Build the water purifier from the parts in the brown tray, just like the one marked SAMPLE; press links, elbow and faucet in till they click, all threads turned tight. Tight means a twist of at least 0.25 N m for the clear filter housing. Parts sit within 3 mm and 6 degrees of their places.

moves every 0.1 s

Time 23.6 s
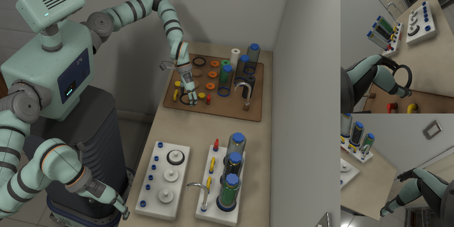C548 R459694346500600500592500462081t513490603i518589604m503590605e381697348 L516745490500600501453500588066t513499604i518421605m503421605e486684580

L488499450
L488499450
L488498450
L489498450
L489498451
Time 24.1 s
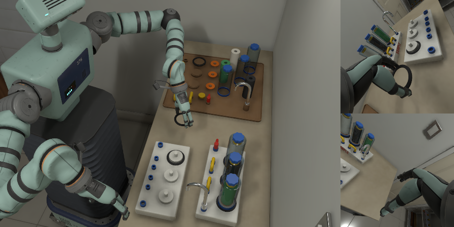C548 R459694346500600500592500462081t513490603i518589604m503590605e381697348 L510745462500600500453500588066t513499604i518421605m503421605e498693556

L488498451e512506451
L488499451
L489499451
L489498451
L489498451
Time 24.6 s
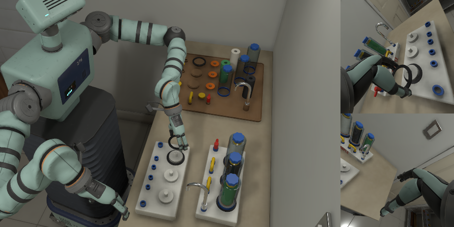C548 R459694346500600500592500462081t513490603i518589604m503590605e381697348 L504745434500600501453499588066t513499604i518421605m503421605e502696528

L489499452
L490499453499501500500
L490501456
L493509471
L497514486
